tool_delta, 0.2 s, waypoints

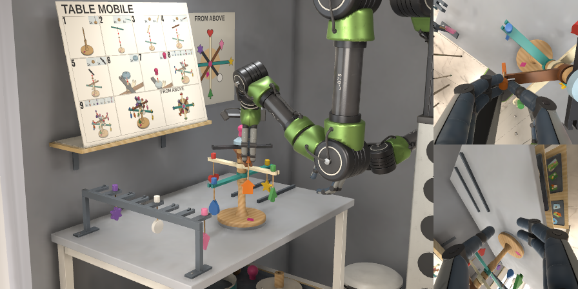R 320 535 1805, -57 72 40, 39 67 -64, 37, tips 0 -28 145, 12 27 147, -12 26 147. L 91 408 1644, -3 100 -7, 11 7 99, 6, tips 0 11 145, 12 -12 146, -12 -11 146. Base. Camera 1405, 0 22 98, 100 0 0

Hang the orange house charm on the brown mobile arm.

R500500500500500500499t500500500i500501500m500500500 L504512501500500500494t500496498i500505498m500503499 B500500500
